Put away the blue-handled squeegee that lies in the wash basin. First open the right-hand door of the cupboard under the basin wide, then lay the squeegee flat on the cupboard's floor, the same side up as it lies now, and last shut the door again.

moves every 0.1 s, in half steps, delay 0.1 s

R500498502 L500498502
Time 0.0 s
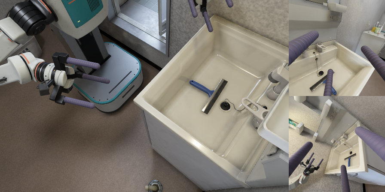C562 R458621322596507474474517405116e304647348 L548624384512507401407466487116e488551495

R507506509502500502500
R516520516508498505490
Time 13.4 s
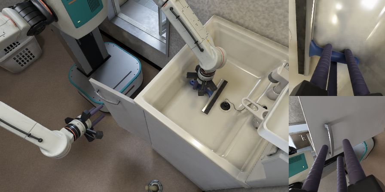C562 R433695335537556574542561433042e347597332 L550717367498600503401498511037e493607430

L500500502500500500490
hold
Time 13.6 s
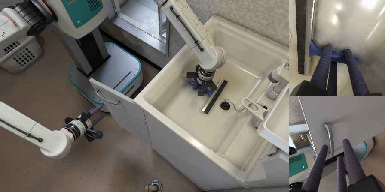C562 R433695335537556574542561433042e347597332 L550717367498600503401498511037e493607430

hold
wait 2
L500480502
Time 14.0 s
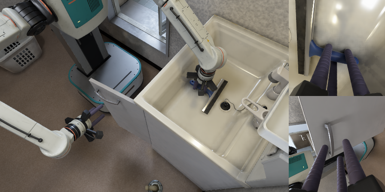C562 R433695335537556574542561433042e347597332 L550717367498600503401498511037e493607430

L500458500
L502426496
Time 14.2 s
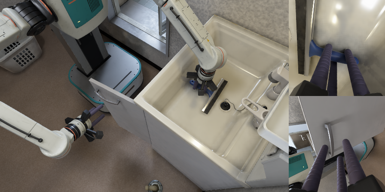C562 R433696335537556574542561433042e347597332 L550716367498600503401498511037e492606430

L502406496496500500500
L499394494490500497500
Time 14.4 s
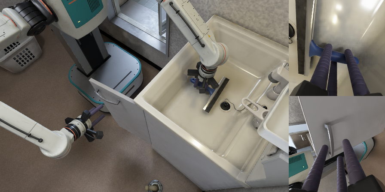C562 R433695335537556574542561433042e347597332 L551706366499600502401498511037e491599432

L494394495483502492500
L488402495477502490500
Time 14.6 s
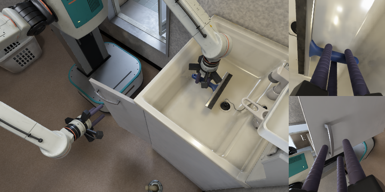C562 R433695335537556574542561433042e347597332 L551697365500600499401500511037e489595434

L482414496473502487500
L476422499471502487500e463416548
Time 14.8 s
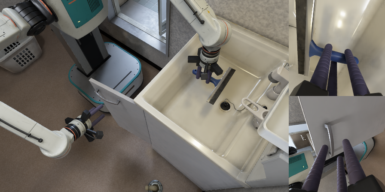C562 R433695335537556574542561433042e347597332 L550686364504599490401505512037e485584437

L468426501469502487500e469416563
L457432506467502486500e463422566
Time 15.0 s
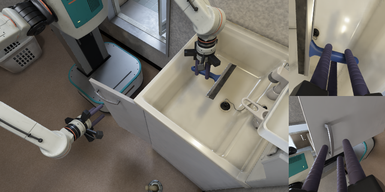C562 R433695335537556574542561433042e347597332 L547678364509597479401512511037e480574443

L445436510467502484500e455428568
L434446515469500485500e456434572
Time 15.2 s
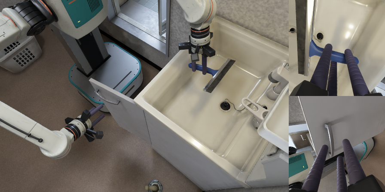C562 R433695335537556574542561433042e347597332 L542670364514593467402519510037e475564451

L430456519469500485500
L427470520469500485500
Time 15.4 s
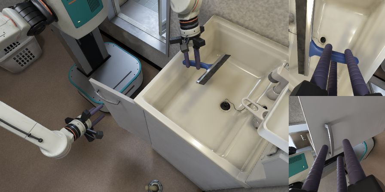C562 R433695335537556574542561433042e347597332 L535664366520587456404526508037e469556459

L425482522471500487500
L425490522473500487500
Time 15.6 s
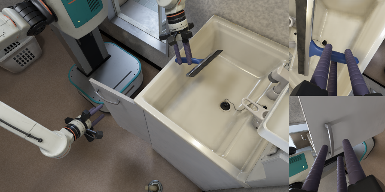C562 R433695335537556574542561433042e347597332 L527661368525580446406533504037e467551468

L425498524477498488500
L423508526479498488500
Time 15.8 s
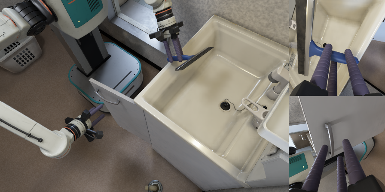C562 R433695335537556574542561433042e347597332 L518660370529573438407538501037e467548476

L419520526481498488500
L419532526483496486500
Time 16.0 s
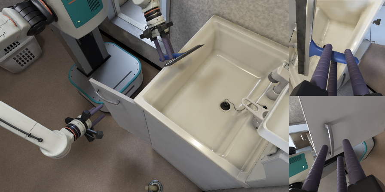C562 R433695335537556574542561433042e347597332 L510661373533566433409542497037e468547480

L421548524487496487500
L427562522493496489500e491524429
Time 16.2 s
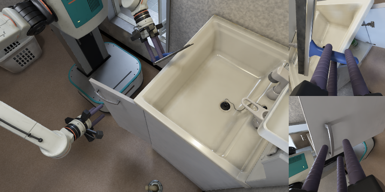C562 R433695335537556574542561433042e347597332 L501665375538560430412546493037e468547479

L436574519499496490500e511538417
L446586516505496490500e530554409
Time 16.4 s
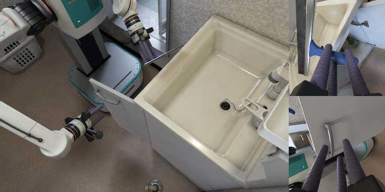C562 R433695335537556574542561433042e347597332 L492672378541557429414550490037e467550471

L458594514511494491500e536566407
L471596511517496494500e516568409
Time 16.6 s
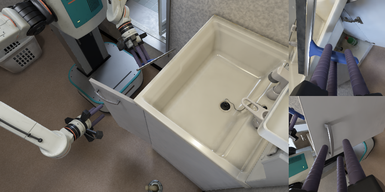C562 R433695335537556574542561433042e347597332 L486681379544557430416553490037e470555461

L479598508521496494500e519572418
L487598505525496495500e540582428
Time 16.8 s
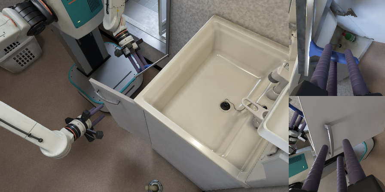C562 R433696335537556574542561433042e347597332 L483692380547560435418556492037e472563451

L493588505523498496500e538576444
L497564506514500497500e534562463
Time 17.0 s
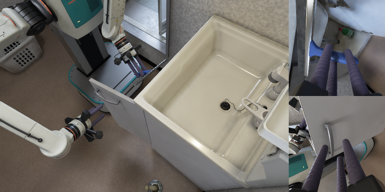C562 R433695335537556574542561433042e347597332 L481703381550564442419559496037e476571443

L498538504506500499500e528544479
L500514502e517522492
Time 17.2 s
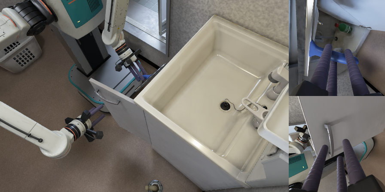C562 R433696335537556574542561433042e347597332 L481711381551567446420560499037e479578439

hold
hold
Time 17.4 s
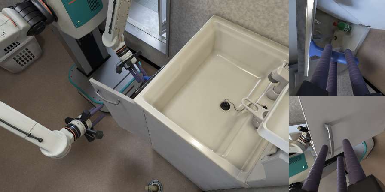C562 R433695335537556574542561433042e347597332 L481714381551567446420560500037e481581438

hold
L500500502
R500504502e502506500 L500504502e500508498
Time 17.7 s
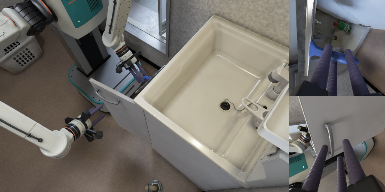C562 R433695335537556574542561433042e347597332 L481714381551567446420560500037e481581438

R500512502e502516500 L500512502e500516500
R500520502e502524500 L500520502e500524500
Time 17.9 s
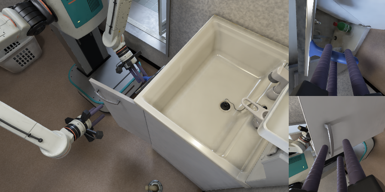C562 R433696335537556574542561433042e347598332 L481714381551567446420560500037e481581438

R500526502e502530500 L500528502e500532500
R500534502e502538498 L500534502e500538500
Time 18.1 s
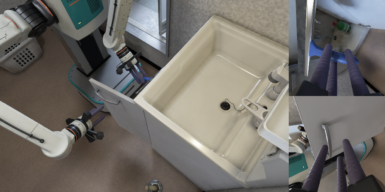C562 R433699335537556574542561433042e347602332 L481718381551568446420560500037e481586438

R500542502e502544498 L500540502e500544496
R500546502e504546496 L500546502e501550492
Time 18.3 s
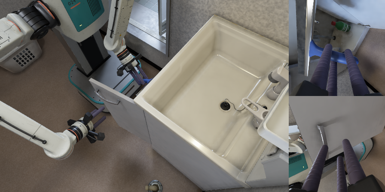C562 R433703335537556574542561433042e347604332 L481721381551568446420560500037e481588438

R500544502e504544496 L500546502e501548494
R500542502e504542498 L500542502e500546496
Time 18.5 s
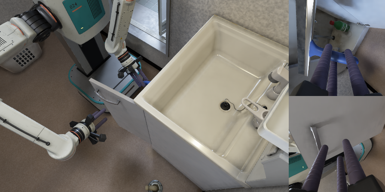C562 R433708335537556574542561433042e347609331 L481726381551568446420560500037e481593437

R500538502e502540498 L500536502e500542498
R500534502e502538500 L500532502e500538500
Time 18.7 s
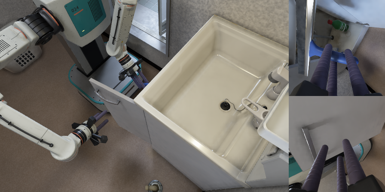C562 R433713335537556574542561433042e348614331 L481732381551568446420560500037e481598437

R500534502e502538500 L500534502e500540500
R500538502e502542498 L500538502e500542498
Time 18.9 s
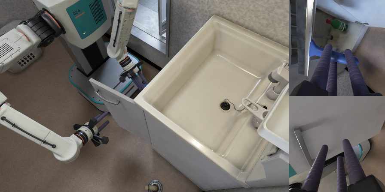C562 R433717335537556574542561433042e348618331 L481736381551567446420560500037e481602437

R500536502e502540498 L500538502e500542498
R500534502e502538500 L500534500e502540500
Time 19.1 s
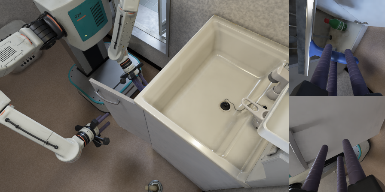C562 R433722335537556574542561433042e348623331 L481740381551567446420560500037e481607437

R500534502e502538500 L500534502e502538502
R500538502e502542498 L500538502e500542500
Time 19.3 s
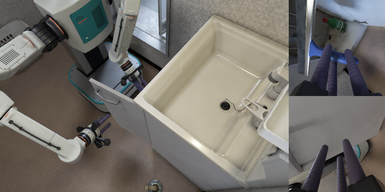C562 R433726335537556574542561433042e348627331 L481744381551567446420560500037e481611437

R500538502e500542500 L500538502e500542498
R500536502e500540500 L500536502e500540500
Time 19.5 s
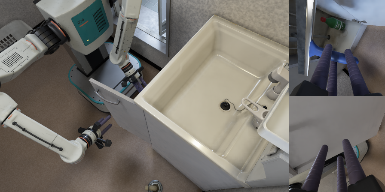C562 R433730335537556574542561433042e348631331 L481749381551568446420560500037e481616437

R500538502e502542498 L500538502e500542500
R500538502e502542500 L500538502e500542500
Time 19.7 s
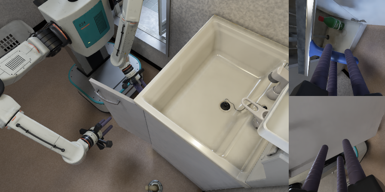C562 R433735335537556574542561433042e348636331 L481753381551567446420560500037e481620437

R500540502e502542500 L500538500e500544498
R500536502e500542500 L500536500e502542500
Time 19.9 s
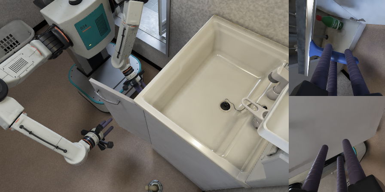C562 R433739335537556574542561433042e348640331 L481758381551567446420560500037e481625437

R500538502e500542500 L500538502e502542500
R500540502e502542498 L500540502e500544498
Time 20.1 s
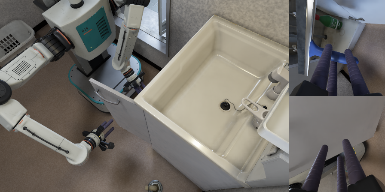C562 R433744335537556574542561433042e348645331 L481762381551567446420560500037e481629437

R500540502e502542498 L500540502e500544496
R500534500e502538500 L500536502e500540500
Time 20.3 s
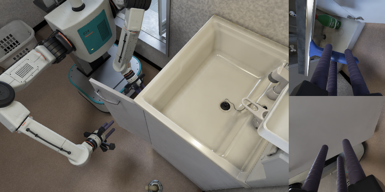C562 R433749335537556574542561433042e348650331 L481767381551567446420560500037e481634437

R500536502e502540500 L500536502e500540500
R500540502e502542498 L500538502e500544498
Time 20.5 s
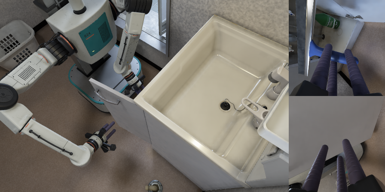C562 R433753335537556574542561433042e348654331 L481771381551567446420560500037e481638437

R500538502e500540498 L500536500e500542498
R500534500e500538500 L500534500e500540500
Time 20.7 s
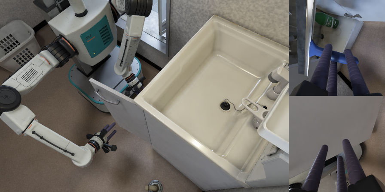C562 R433758335537556574542561433042e348658331 L481776381551567446420560500037e481643437

R500534502e500540500 L500536502e500540500
R500536502e500540500 L500538502e500542500
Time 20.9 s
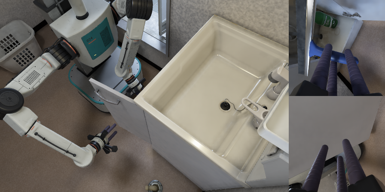C562 R433762335537556574542561433042e348663331 L481780381551567446420560500037e481647437

R500536502e500540500 L500536500e500540500
R500532500e500538500 L500530500e500536502
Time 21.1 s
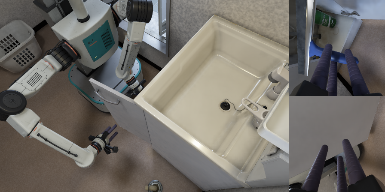C562 R433766335537556574542561433042e348667331 L481784381551567446420560500037e481651437

R500524500e498534502 L500524502e501530506
R500516502e500522502 L500516502e502522504
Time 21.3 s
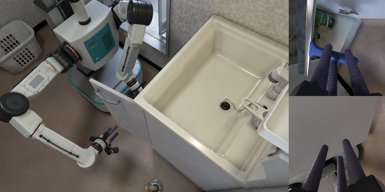C562 R433770335537556574542561433042e347671331 L481788381551567446420560500037e481655437

R500508502e502512500 L500508502e500514500
hold
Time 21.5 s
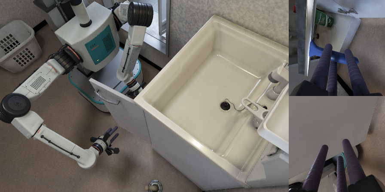C562 R433772335537556574542561433042e347674332 L481790381551567446420560500037e481658438

hold
hold
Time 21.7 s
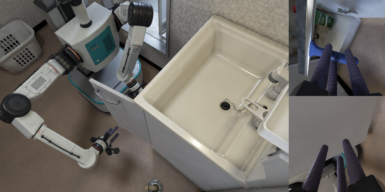C562 R433772335537556574542561433042e347674332 L481791381551567446420560500037e481658438

L508508497506500501500e526516503
L521518492512502501500e547526509
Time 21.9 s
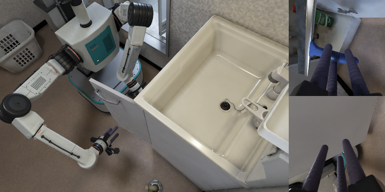C562 R433772335537556574542561433042e347674332 L481791381551568447420560500037e481658438

L534530487518506502500e545526509
L542540484524506503500
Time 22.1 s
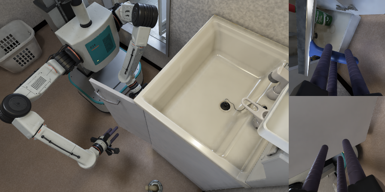C562 R433773335537556574542561433042e347674332 L484794380550571450420559504037e486660439

R498498502 L548548481532506503500
L550552479536508504500
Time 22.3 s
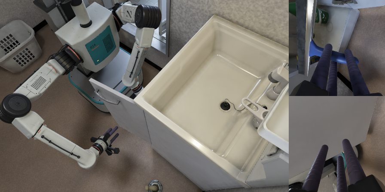C562 R433772335537556574542561433042e347674332 L489799378548576457419558513037e490663439

L545552479536508506500
L540548480533508508500
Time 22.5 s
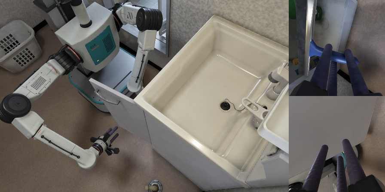C562 R433773335537556574542561433042e347674332 L495805375546583467419554523037e491666438

L536544480529508507500
L530542481527506507500
